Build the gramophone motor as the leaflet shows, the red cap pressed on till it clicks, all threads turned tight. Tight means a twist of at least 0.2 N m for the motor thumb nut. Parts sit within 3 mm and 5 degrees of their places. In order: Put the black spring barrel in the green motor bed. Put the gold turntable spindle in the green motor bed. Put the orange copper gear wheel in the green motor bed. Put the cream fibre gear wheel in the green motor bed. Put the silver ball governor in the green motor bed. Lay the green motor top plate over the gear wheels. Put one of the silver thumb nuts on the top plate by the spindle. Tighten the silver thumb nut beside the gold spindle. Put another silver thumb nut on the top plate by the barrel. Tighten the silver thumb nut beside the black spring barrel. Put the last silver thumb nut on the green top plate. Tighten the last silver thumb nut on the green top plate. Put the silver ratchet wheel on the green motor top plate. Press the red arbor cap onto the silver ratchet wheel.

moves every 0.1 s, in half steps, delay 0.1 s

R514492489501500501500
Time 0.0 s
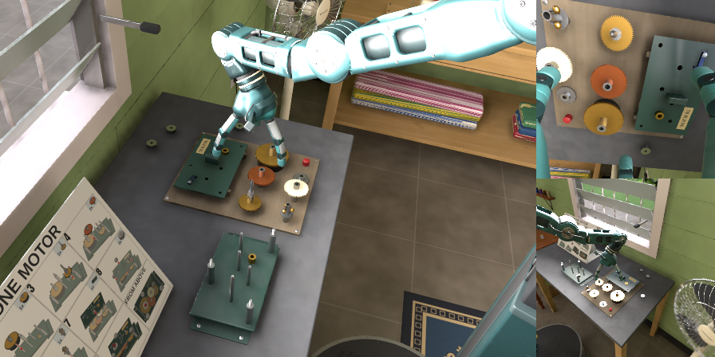C544 R506686471500600500419500559148t500416653i573542653m427542653e541604438

hold
R514494489
hold
hold
hold
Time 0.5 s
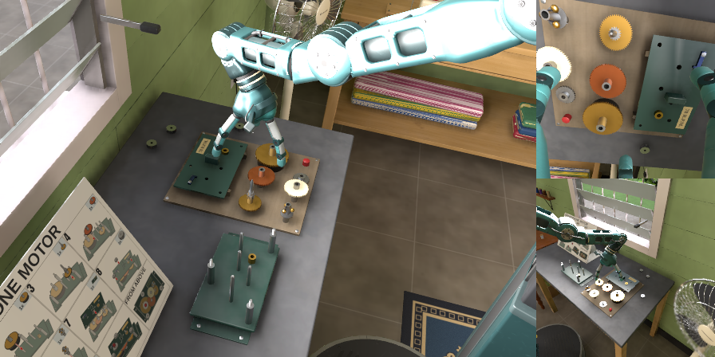C544 R506686471500600501419499559148t500416653i573542653m427542653e542605438

hold
R513492488
hold
hold
R513494490500496503500t500506500i495497500m505497500
R509498495501490507500t500512500i490494500m510494500
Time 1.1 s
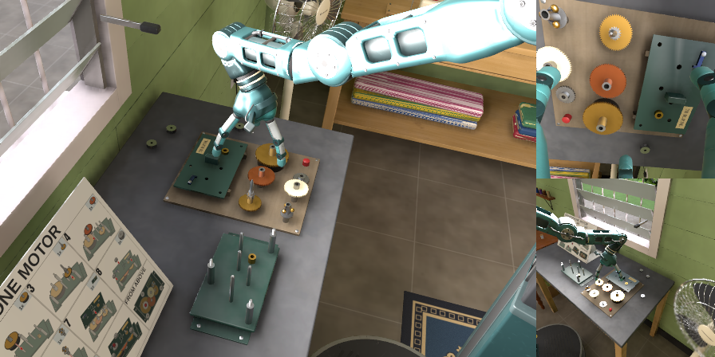C544 R506686471499600501419499559148t500416653i573542653m427542653e542605438

R507502499503484511500t500511500i490494500m510494500
R501504504505476514500t500509500i491495500m509495500
R498506510507472516500t500506500i491495500m509495500
R497508511505468517500t500505500i491495500m509495500
R500508511505466514500t500505500i491495500m509495500
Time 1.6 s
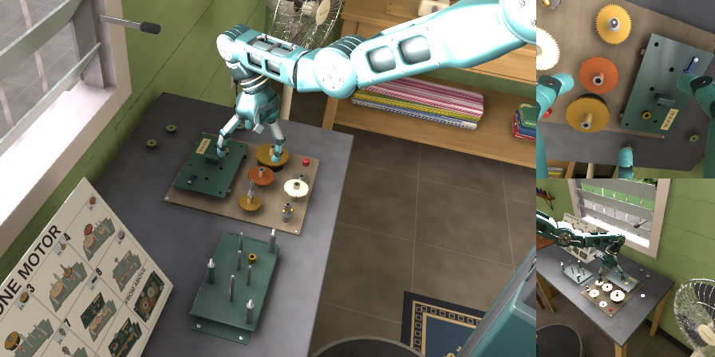C544 R504687473489599502411489544120t500431653i559534653m441534653e545610435

R500506511507466513500t500507500i491495500m509495500
R501504510505466511500t500508500i490495500m509495500
R504504507505466511500t500508500i490494500m510494500
R507504507507466510500t500508500i490494500m510494500
R510504507507466507500t500508500i490494500m510494500
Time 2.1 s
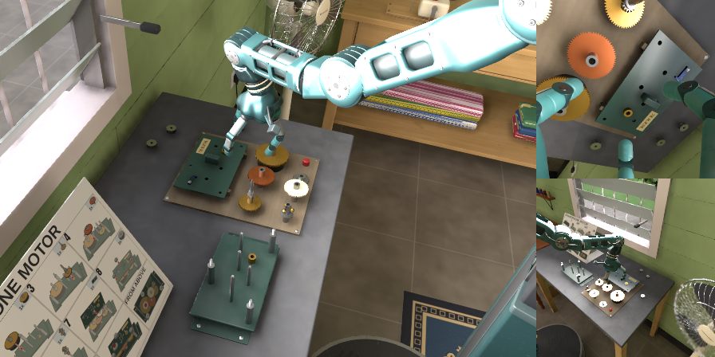C544 R502690477476597500403476510089t500442653i543525653m456525653e549615433

R511502509507466504500t500508500i489494500m510494500
R513504507508464503500t500509500i489494500m511494500
R513502507507464502500t500512500i489494500m511494500
R515502507507466502500t500512500i489493500m511493500
R518502508508466500500t500513500i495497500m510494500
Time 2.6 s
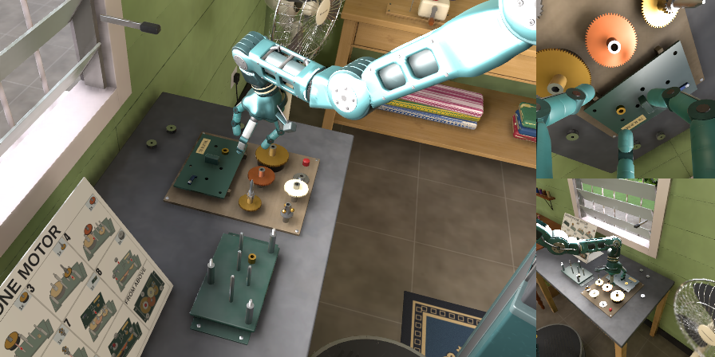C544 R504691480473596497406473479059t500455653i530517653m470517653e552618432

R518502508509464497500t500513499i494497499m506497499
R520500506509464495500t500513499m503498499
R522500509509466495500t500503499i493496498m506496498
R524500511509466495500t500509496i484491493m515491493
R525500509509466492500t500503500i500500501m500500501
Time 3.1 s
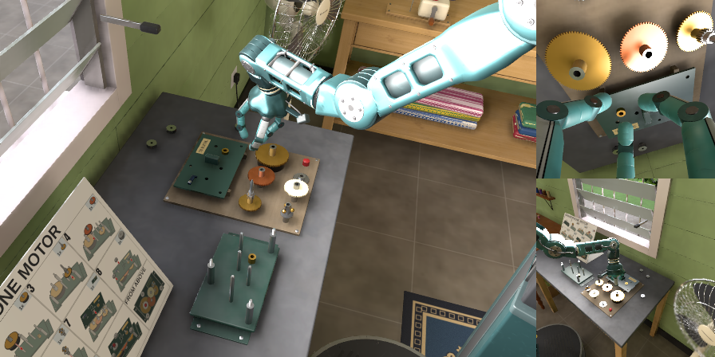C544 R508692484477597496417478448032t500473652i521512652m480512652e556621429

R527500511507468490500t500506499i496497498m504498498
R529500511509468489500t500511497i490494495m509495495
R531500512510468488500t500497501i504502501m495503501
R531500512510468488500t500496503i508505504m492505504
R529502511507470487500t500494503
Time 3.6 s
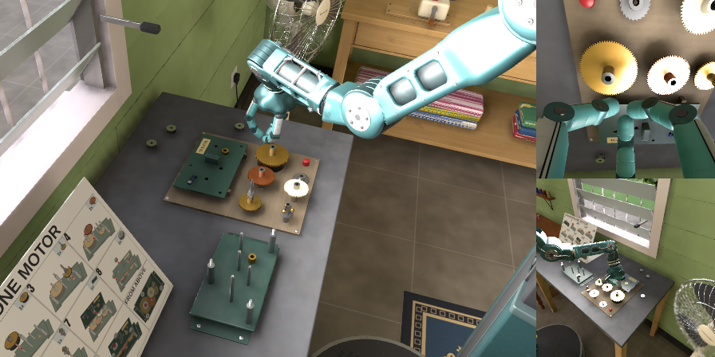C544 R515692487488599497436490423009t500483649i509505648m491505647e559624427

R527504511507474487500m495503502
R521510508507480490500
R514520503504488496500
R507518499501496499500
R504508499
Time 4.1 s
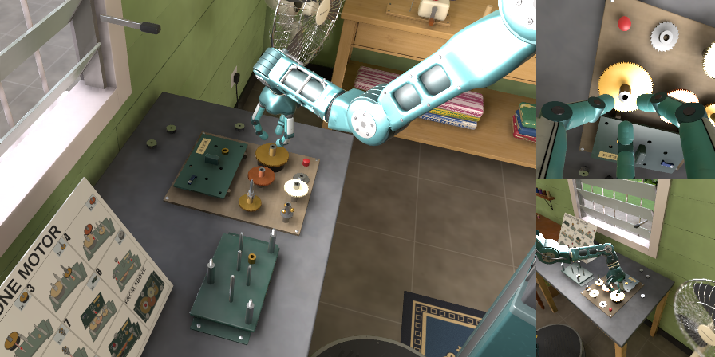C544 R520695490498600501454500411029t500477652i520511653m480511652e562626425

R503500497
hold
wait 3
R506498497
hold
hold
